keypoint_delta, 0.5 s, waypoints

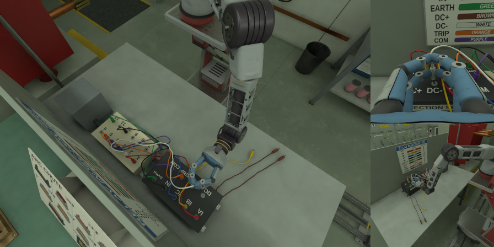R 41 664 111, -63 0 -78, -78 1 63, 0, tips 18 -6 144, 18 2 145, -18 12 144, -18 -9 144. Base. Camera 830, 1 89 45, 100 -1 0

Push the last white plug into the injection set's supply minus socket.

R497511501501499501501501501t500532478i500457463m500458469r500542468
